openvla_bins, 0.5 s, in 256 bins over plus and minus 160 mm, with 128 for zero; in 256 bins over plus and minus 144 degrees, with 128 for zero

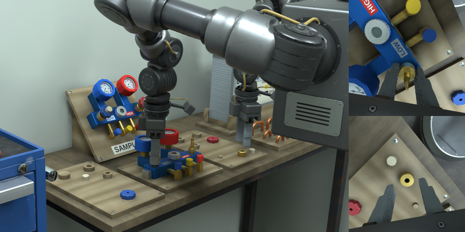R 198 69 1677, -4 96 29, 30 29 -91, 39. L -50 108 1506, -4 96 29, 0 29 -96, 26. Base. Camera 595, 4 -96 -29

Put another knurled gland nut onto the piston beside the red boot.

128 128 128 128 128 128 92 128 128 128 128 118 125 95 128 128 128
